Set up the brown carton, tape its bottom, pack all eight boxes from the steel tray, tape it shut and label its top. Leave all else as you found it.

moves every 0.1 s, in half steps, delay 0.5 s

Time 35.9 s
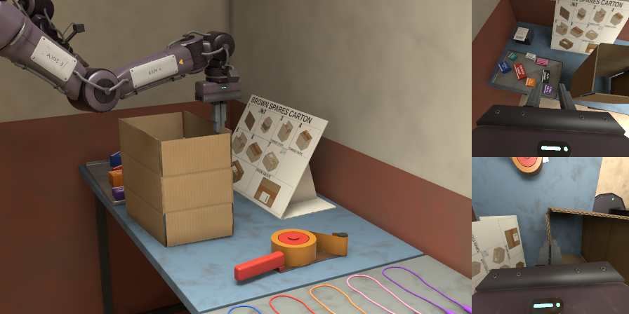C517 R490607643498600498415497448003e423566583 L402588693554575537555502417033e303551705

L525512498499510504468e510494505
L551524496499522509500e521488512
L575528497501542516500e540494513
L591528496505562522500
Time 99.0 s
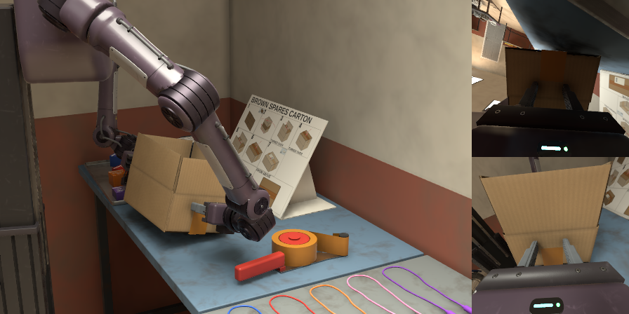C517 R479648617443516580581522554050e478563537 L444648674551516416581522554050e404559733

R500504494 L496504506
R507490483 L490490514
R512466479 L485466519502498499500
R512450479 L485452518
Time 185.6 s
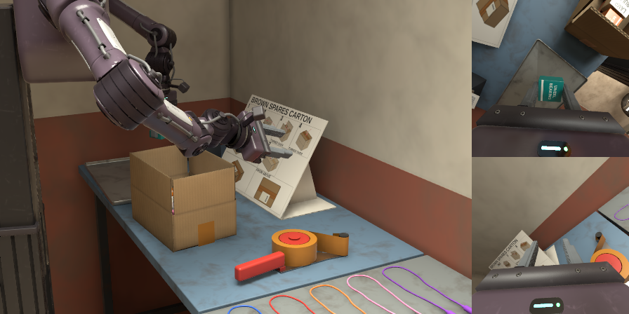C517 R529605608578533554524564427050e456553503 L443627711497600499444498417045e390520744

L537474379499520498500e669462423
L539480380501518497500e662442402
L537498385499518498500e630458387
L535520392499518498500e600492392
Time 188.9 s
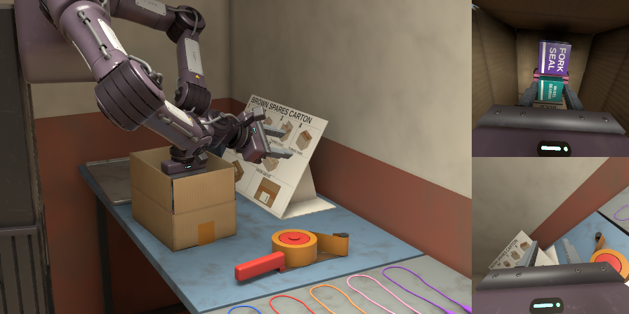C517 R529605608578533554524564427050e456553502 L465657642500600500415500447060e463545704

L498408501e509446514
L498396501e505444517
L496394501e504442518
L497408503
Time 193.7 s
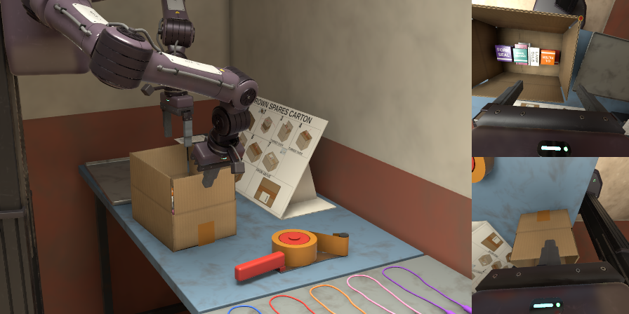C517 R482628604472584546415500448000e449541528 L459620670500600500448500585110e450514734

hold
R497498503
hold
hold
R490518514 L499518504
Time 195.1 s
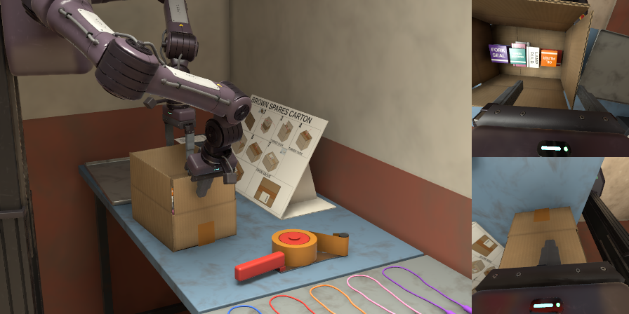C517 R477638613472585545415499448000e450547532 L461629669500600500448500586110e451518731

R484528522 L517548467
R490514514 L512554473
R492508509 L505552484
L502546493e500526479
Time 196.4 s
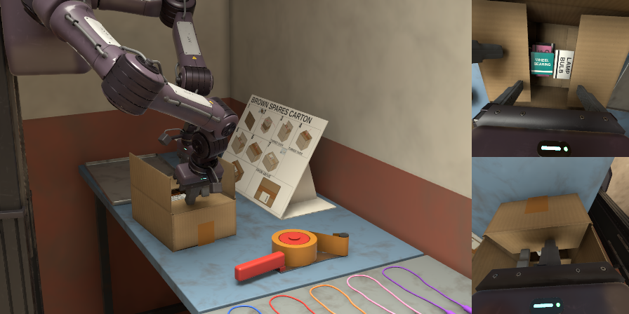C517 R470647625473585546414500448000e452555538 L471649653500600501448499586110e458533709

R472452419510508472500
R439460442514512458500
R423466468511514450500
R424470493509514449500
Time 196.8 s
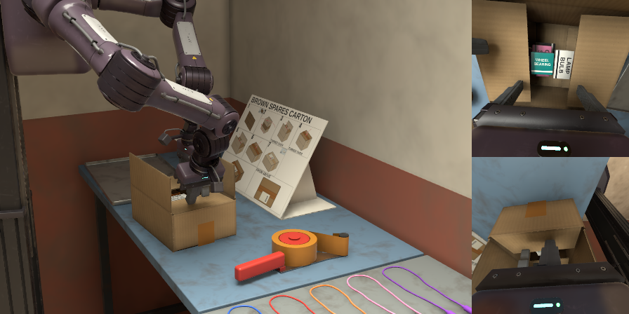C517 R471644619473585545414500448000e450551534 L471649653500600500448500586110e458533709

R437478533501514451500
R450488568492514456500
R458492579488512462500
R461494569486510469500
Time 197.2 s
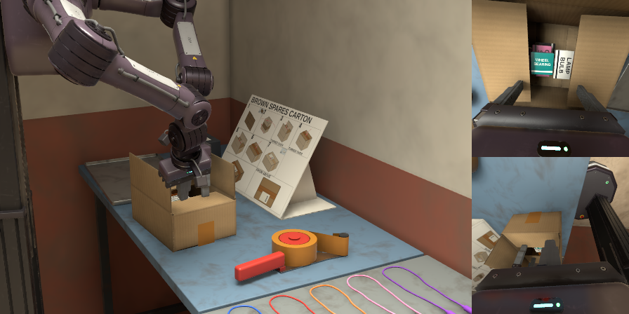C517 R466634601493585551413520454000e431534516 L471649653500600501448499586110e458533709

R464496564487510473500
R468498565488510475500e466654559
R479498566488510476500e449654577
R499500561490508480500e462624584
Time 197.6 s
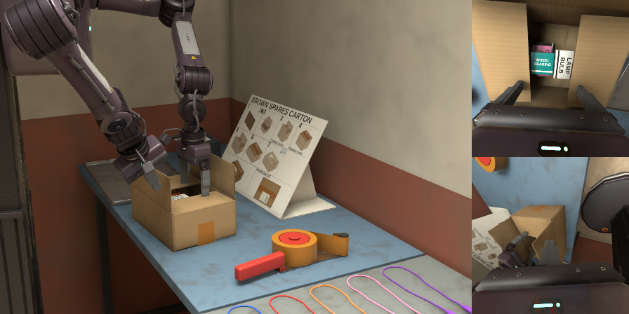C517 R452629607529581551423551462000e421527512 L471649652500600500448500586110e458533709

R530506555494504489500
R555514548499502496500
R563524541
R558538538
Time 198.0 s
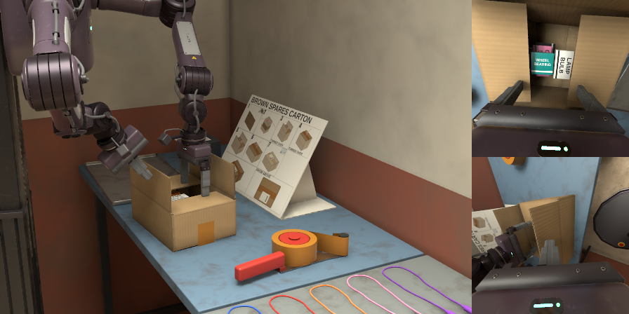C517 R445628621549577540432563462000e419554520 L471649652500600500448500586110e458533709

R548554533
R538560526 L498490501
R523558518 L499462503
R514546510 L501432504
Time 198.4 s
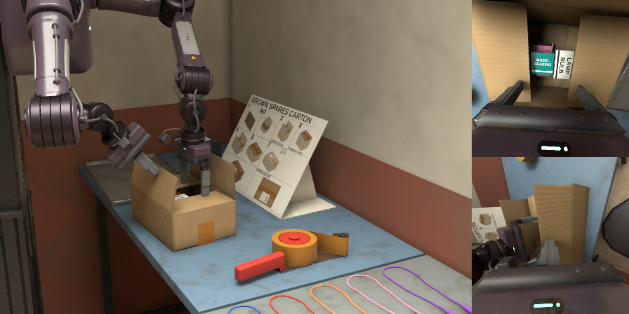C517 R450629632557575534436567462000e417571533 L471649652500600500448500586110e458533709

R504526505 L503404503
L514396510
L537414524
L556448537e495458516
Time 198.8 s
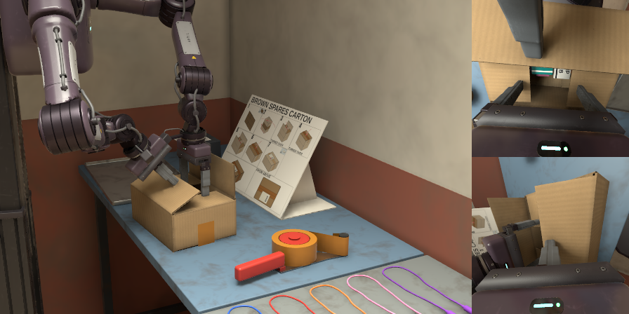C517 R461640638557575534436566462000e421575538 L471648652500600500448500586110e458533709

L563488541
L548516533
L506530506
L467530483
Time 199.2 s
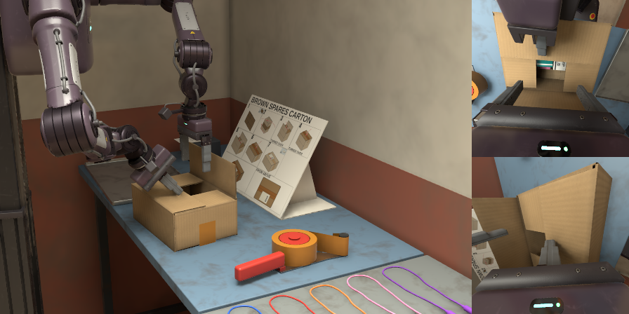C517 R462646639557574534436567462000e421576539 L473629653500600500448500586110e458522715

L444522470
L436522464
L433534462
L441546466
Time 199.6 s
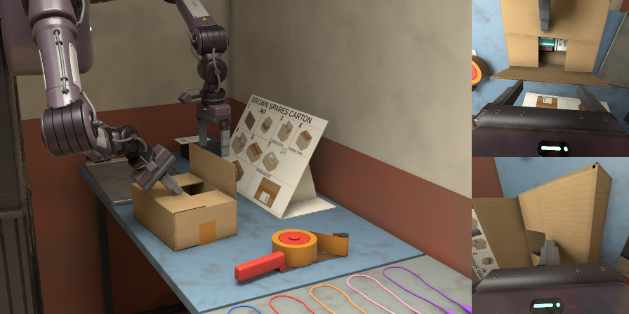C517 R463646639557574534436567462000e421576539 L485625660500600500448500586110e457517717

L454558473
L464562478
L475554487
R499496503 L486532494
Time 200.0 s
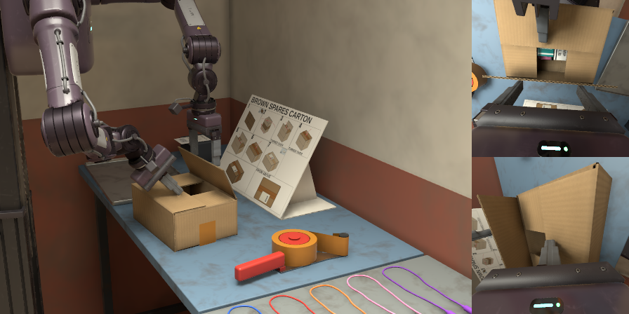C517 R463646639557575534436567462000e421576539 L477630656501600500448500585110e458522715

R494476500 L496494499e502490499
R486458496 L504462505
R475448489 L514448510
R465444484 L522444516
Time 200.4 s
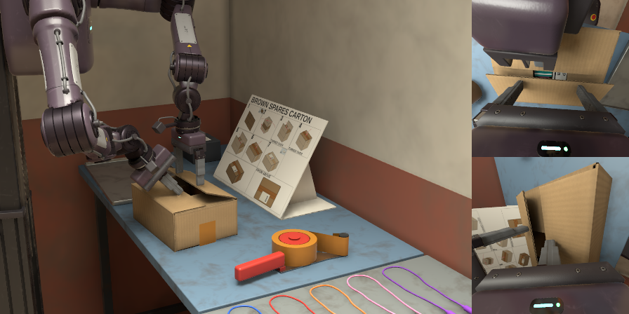C517 R463646639557574534436567462000e421576539 L468642650501600501448500585110e458530710

R458444482 L528440521
R458448480 L525442519
R464456484e493492490 L519452513
R474470490e497496497 L511464509
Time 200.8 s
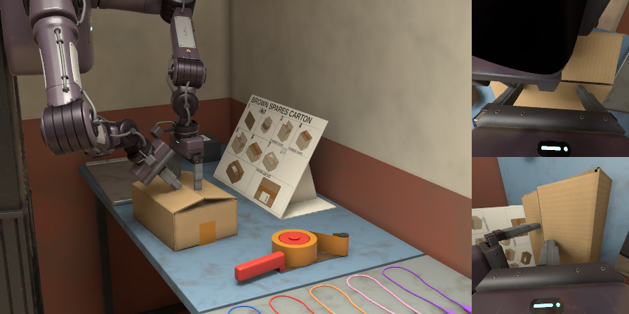C517 R462640639557574534436567462000e421575538 L467642650500600500448500586110e458530709

R488486495e497500499 L504482505
hold
hold
hold
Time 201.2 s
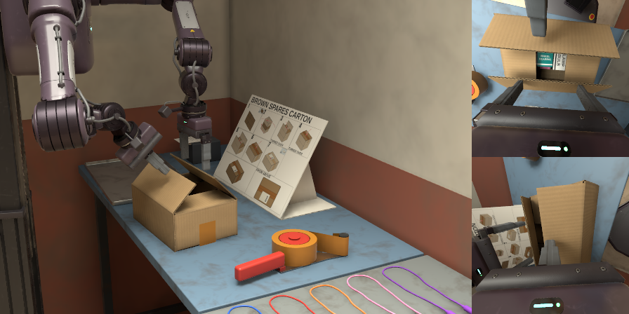C517 R454628634557575534436567462000e418572534 L473629653500600500448500586110e458522715

hold
hold
R495498504
R495498504 L497498503
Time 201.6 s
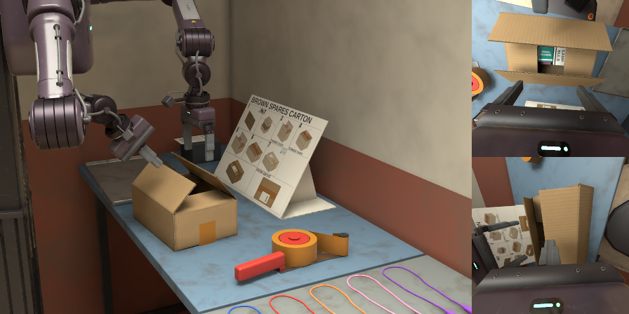C517 R451625632557574534436567462000e417572533 L474625654500600500448500586110e457519716

hold
R496498501
hold
R498500501500500500540
R512502486495494497540
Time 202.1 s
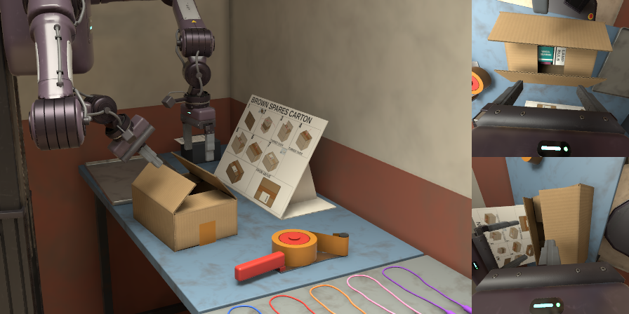C517 R451624633557574534436567462000e417572533 L475625654500600500448500586110e457519716

R533504464489488493540
R556508444481476487540 L498500501
R572512431472464484540
R579516424461454483535
R581518426455446483500
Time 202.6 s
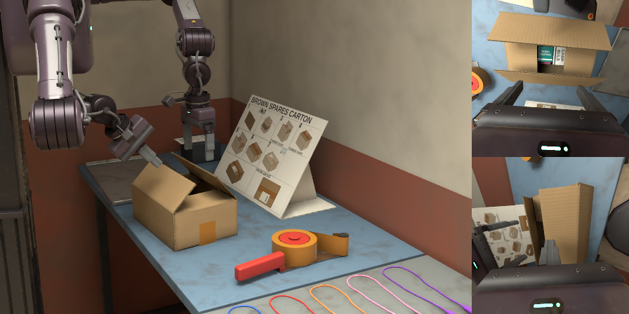C517 R451624633557574534436567462000e417572533 L474625654500600500448500586110e457519716

R582520428451442486500
R582520430451440491500
R583524431453438496500
R583528431454438500500
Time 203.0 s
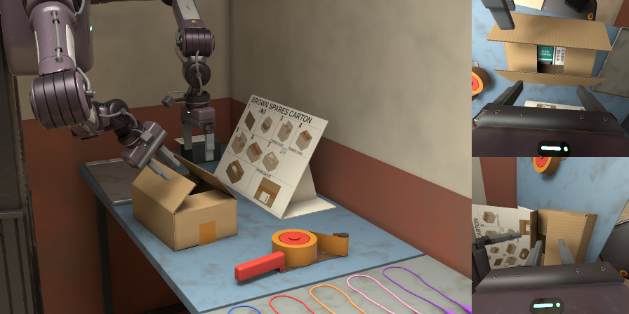C517 R463627621558574534451565442039e423556522 L474625654500600500448500586110e457519716

R583530431458440505500
R581530432461440508500
R577530433468446510500
R575530438474454510500
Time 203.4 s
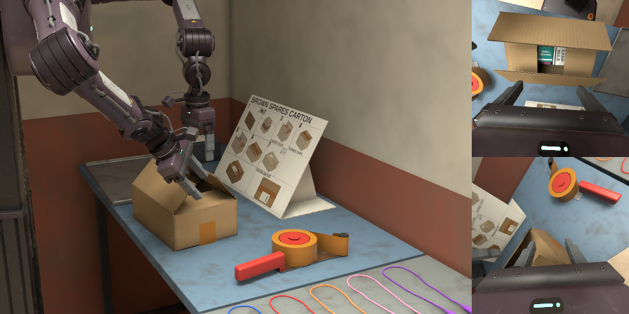C517 R482631605553580530490541409060e428539516 L474625654500600500448500586110e457519716

R559524450482466510500
R541516464490478507500
R521506481494490502500
hold
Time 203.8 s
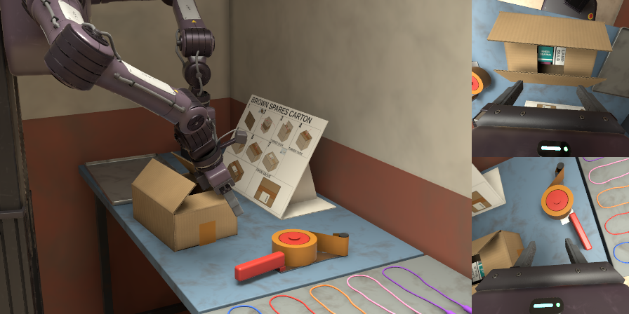C517 R501638589538590523534510407060e434539519 L475625654500600500448500586110e457519716

R496498501498500501500
hold
hold
hold
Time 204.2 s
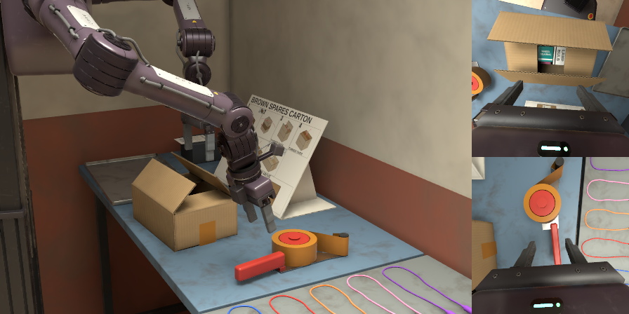C517 R515644577525595519558501419060e443543524 L475625654500600500448500586110e457519716

hold
R498498501
R500498500
hold
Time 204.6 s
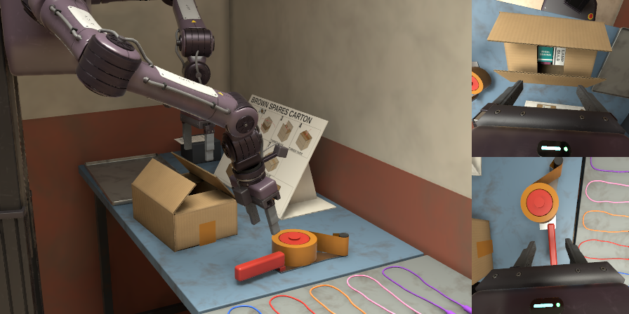C517 R516644576524595519559500420060e444544525 L474625654500600500448500586110e457519716

hold
R503518503492500509500e533512530
R509540508483500520500
R514552512478502528500
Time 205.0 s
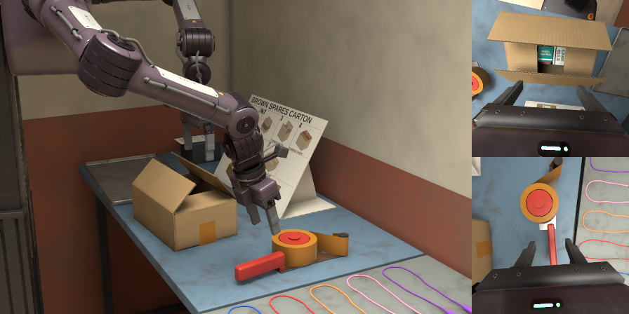C517 R516644576524595518559500419060e444544525 L475625654500600500448500586110e457519716

R512560513477502533500
R507558510484500522500
R501556504491500511500
R496552499
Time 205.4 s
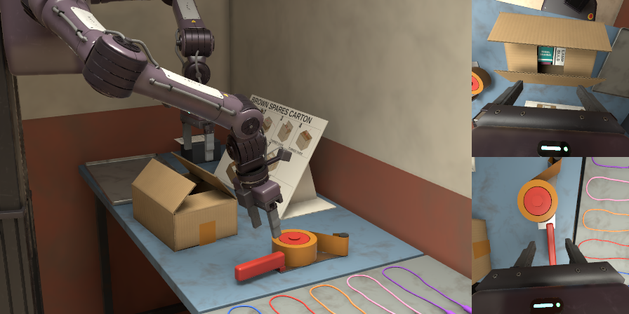C517 R517647576520597515559500419060e446545527 L474625654500600500448500586110e457519716

R496546499
R496540499
R497532503
R499516503
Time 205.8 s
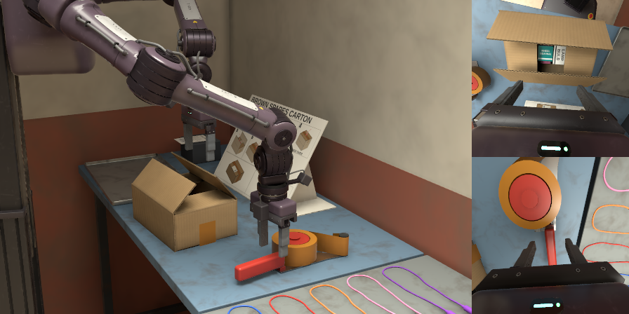C517 R521661579501600501559501419060e461553548 L475625655500600500448500585110e457519716

R499502503
R496496501
hold
R496496499499500498460 L496496501
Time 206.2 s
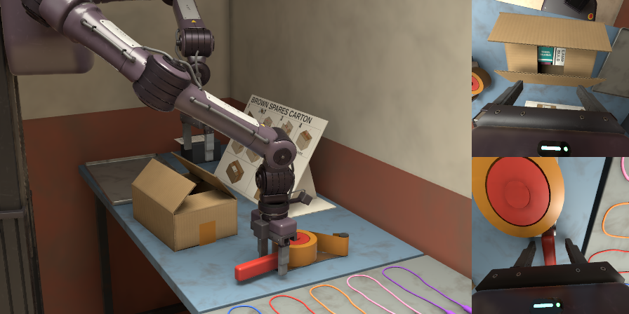C517 R520671578500600501558501419060e463558557 L474625654500600500448500586110e457519716

R496496501500500500460 L496484501
R496498501498500501460 L498468501
R497496503500500500460 L499456503
R496496501500500500461 L497452503
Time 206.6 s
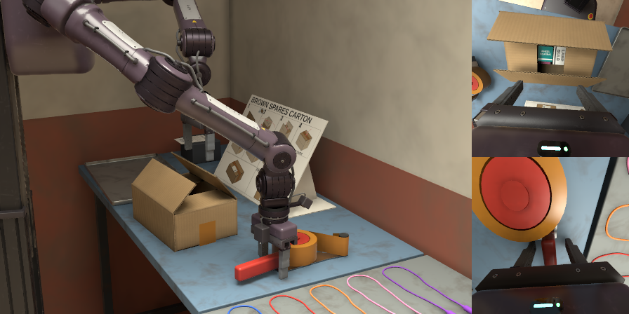C517 R520673578500600501558501419060e463559559 L475625654500600500448500585110e457519716

L496468501
hold
L496498501
R496494501
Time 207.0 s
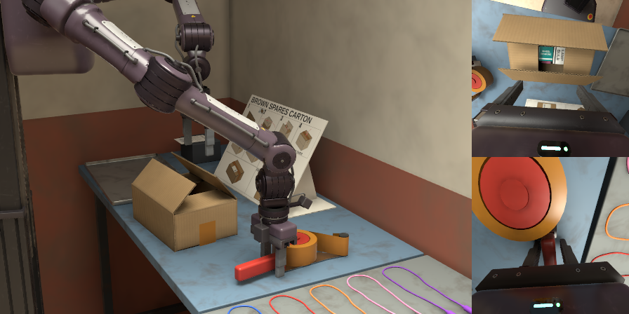C517 R520673578500600500559500419032e463559559 L475620654500600500448500586110e457517717

R496474501
R496446501
R499420504
R499402503505504496500
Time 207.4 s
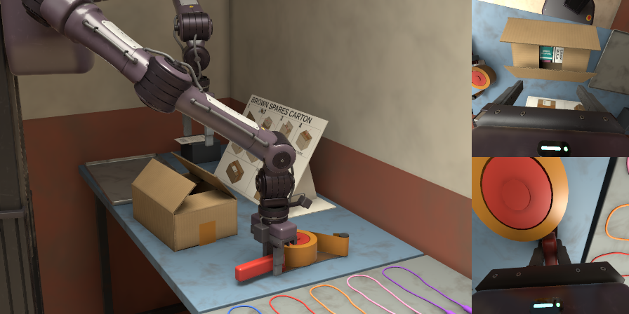C517 R520673578500600500559500419022e463559559 L474615654500600500448500585110e457513718

R502392508517516486500
R506392511528532474500e450456403
R508394512540548468500
R509398514552558465500
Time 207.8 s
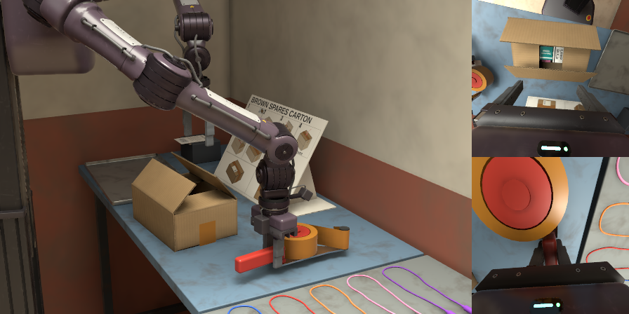C517 R520666578499600499559500419022e463556555 L475615654500600500448500586110e457513718

R508404512557562469500
R506412513563562474500
R506422513567562481500
R503428510572558488500
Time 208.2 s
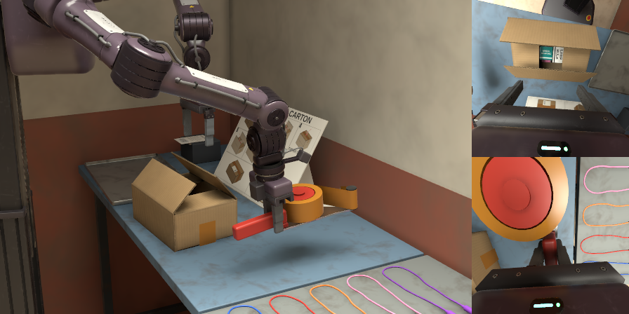C517 R522643580514598512544505410022e456547537 L474615654500600500448500586110e457513718

R501432508575554493500
R498438507577548497500
R499442509579544504500
R497446509581538510500
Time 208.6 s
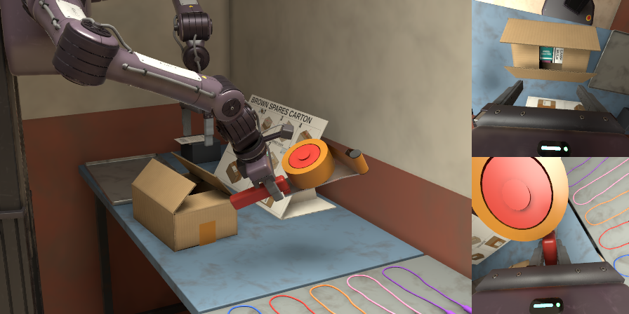C517 R523624581546580538502541409022e436537519 L474615654500600500448500586110e457513718

R499452511583532516500
R504458513584526519500
R508462518583520524500
R512468524583516530500
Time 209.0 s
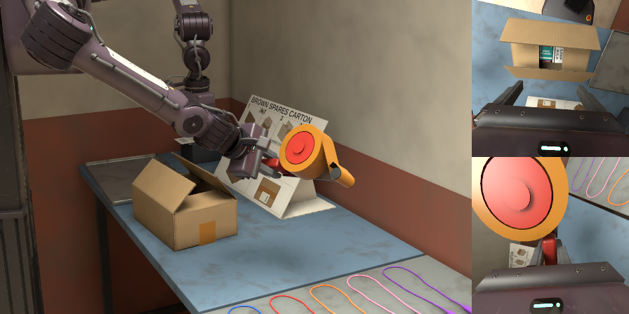C517 R524610583567552553473584452022e425529513 L474615654500600500448500586110e456513718

R520474529581510535500e516548516
R525484534578506540500 Le502494493
R539490542577502545500
R550502551574498548500
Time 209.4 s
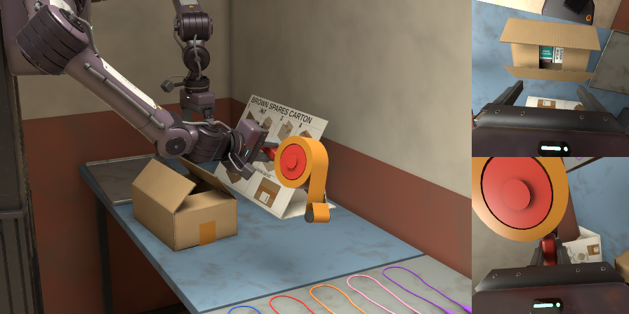C517 R524601585575525562455587519022e424531513 L474615654500600500448500586110e457513718

R561510558565494546500
R564512562554494544500
R554512550536494533500
R537508537521496521500
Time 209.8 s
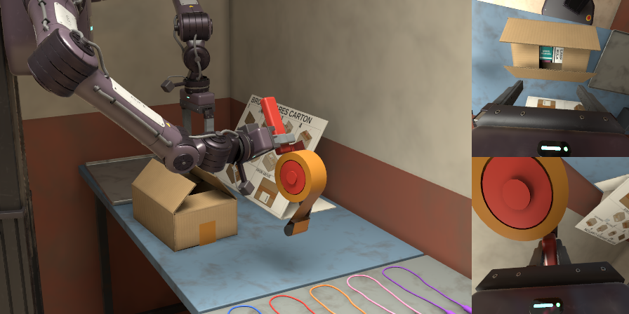C517 R530597592574506567437542566022e426541516 L474615654500600500448500586110e457513718

R516502518509500510500
hold
hold
hold
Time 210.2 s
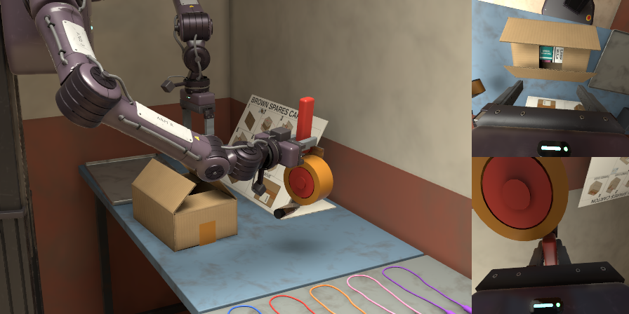C517 R544600604570498571430485569022e433557527 L475615654500600500448500585110e457512718

hold
hold
R497496505 L499500504
hold
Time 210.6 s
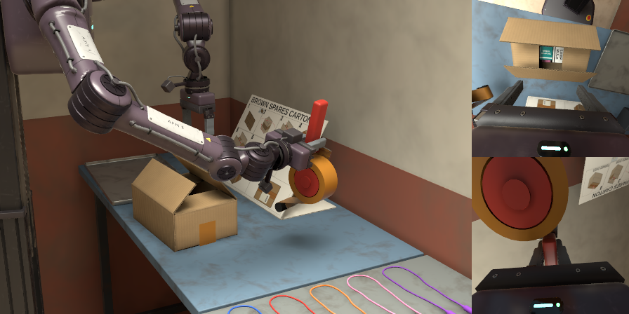C517 R548601607570498571431475568022e437562532 L474615654500600500448500586110e457512718

hold
hold
B499501499
B494506493
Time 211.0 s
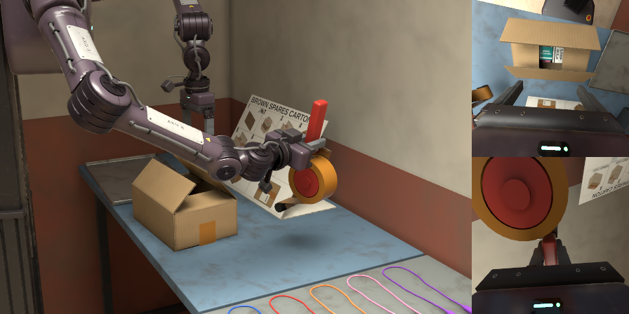C517 R548601607570498571431476568022e437562532 L475615654500600500448500586110e457512718

B485515482
B475526469
B468535459
R485488507 B463540454
B461542452
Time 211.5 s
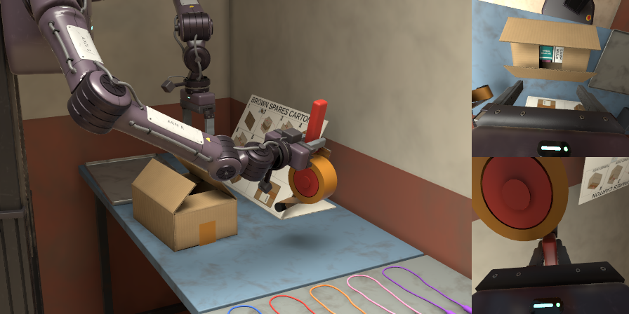C517 R548601607570498571431476568022e436562532 L475615654500600500448500586110e457512718

B462540453
B467535458
B475527467
B484517479
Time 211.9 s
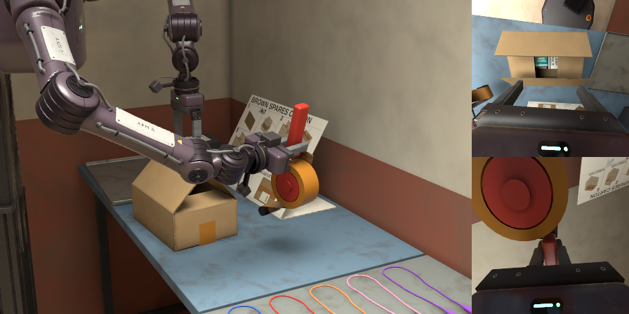C517 R534602601576498565437475573022e415561536 L465615654500600500456500590110e452512720

B494507491
hold
hold
hold
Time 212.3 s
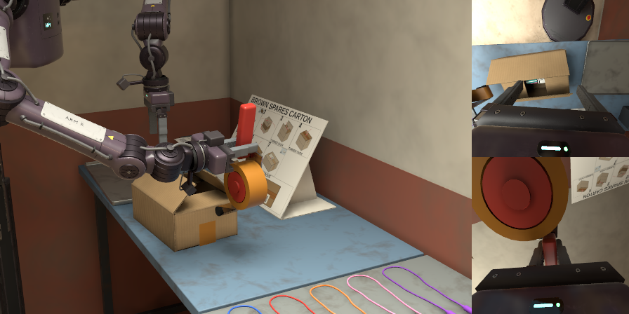C517 R507601595584498553448476582022e383562547 L446615658500600500469500595110e444512723

hold
hold
hold
hold
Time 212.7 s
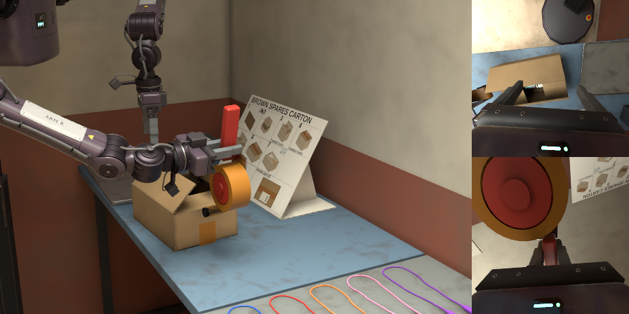C517 R501601594587498550451476584022e375562551 L443615658500600500473500596110e442512724

hold
hold
R497496497 L503504501496484499470
R494496494 L507508502491466497500
